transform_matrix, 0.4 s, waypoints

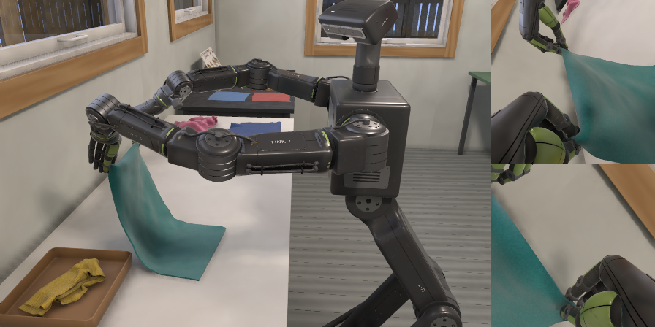R 686 -107 1083, 24 -5 -97, 89 42 19, 0, tips 18 42 125, 22 55 127, 2 46 125, -13 47 122, -28 49 109. L 688 121 1083, 29 2 -96, -20 98 -4, 0, tips 13 -48 122, 22 -51 126, 3 -45 125, -13 -47 122, -28 -49 109. Base. Camera 188 1138 1534, 12 -92 -38, -99 -12 0
right matrix: -0.400 0.885 0.238 0.686 0.905 0.423 -0.052 -0.107 -0.146 0.195 -0.970 1.083; gripper: 0.000; thumb: 0.018 0.042 0.125; index: 0.022 0.055 0.127; middle: 0.002 0.046 0.125; ring: -0.013 0.047 0.122; little: -0.028 0.049 0.109
left matrix: -0.936 -0.198 0.290 0.688 -0.201 0.979 0.019 0.121 -0.288 -0.040 -0.957 1.083; gripper: 0.000; thumb: 0.013 -0.048 0.122; index: 0.022 -0.051 0.126; middle: 0.003 -0.045 0.125; ring: -0.013 -0.047 0.122; little: -0.028 -0.049 0.109
base: 0.000 0.000 0.000

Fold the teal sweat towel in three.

right matrix: -0.400 0.885 0.237 0.687 0.905 0.423 -0.051 -0.108 -0.146 0.194 -0.970 1.083; thumb: 0.020 0.078 0.105; index: 0.019 0.030 0.116; middle: 0.006 0.037 0.119; ring: -0.013 0.048 0.122; little: -0.028 0.050 0.109
left matrix: -0.937 -0.198 0.289 0.688 -0.201 0.979 0.020 0.122 -0.287 -0.040 -0.957 1.082; gripper: 0.001; thumb: 0.020 -0.078 0.104; index: 0.019 -0.029 0.115; middle: 0.006 -0.037 0.120; little: -0.028 -0.050 0.109
